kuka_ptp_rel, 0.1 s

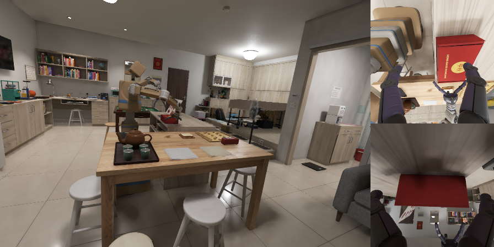R joints 88 32 -116 70 -22 41 -33, 484 -121 47, -1 77 -64, -100 -2 0, 126, tips 0 -101 126, 0 102 129. L joints 126 30 -113 115 -55 24 0, 371 136 183, 3 -29 -96, 100 2 3, 126, tips 0 74 146, 0 -74 147. Torso joints 457. Base. Camera -57 -1875 386, 37 91 -19, 93 -36 9

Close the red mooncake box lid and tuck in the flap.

R: PTP_REL {A1 1.70, A2 1.88, A3 -0.12, A4 1.76, A5 -1.01, A6 0.55, A7 -0.13}
